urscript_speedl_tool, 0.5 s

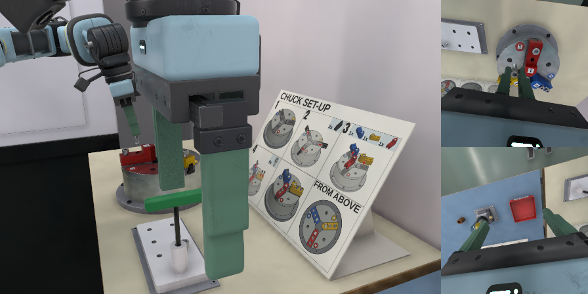R -22 113 217, 0 100 0, -36 0 93, 110. L -211 215 813, 18 98 4, -25 1 97, 15. Base. Camera 413, -1 31 95, 100 2 0

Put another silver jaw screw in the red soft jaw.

speedl(in_tool([0.000, 0.000, 0.000, 0.00, 0.00, 0.00]), a=5) # right
rq_move(0) # right
speedl(in_tool([0.011, 0.081, 0.035, -0.05, -0.01, -0.22]), a=5) # left
rq_move(254) # left
set_base([0.000, 0.000, 0.000])
